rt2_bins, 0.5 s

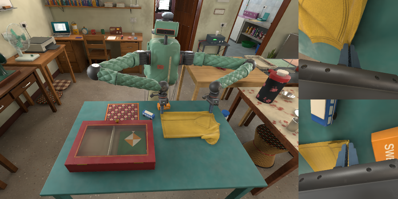R 638 -73 33, 30 1 -95, -95 1 -30, 5. L 640 324 32, 30 0 -95, -95 0 -30, 3. Base. Camera 1438 -239 813, -77 6 -63, 5 100 3

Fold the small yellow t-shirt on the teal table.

0 120 128 124 128 128 128 240 120 128 124 128 128 128 255 128 128 128
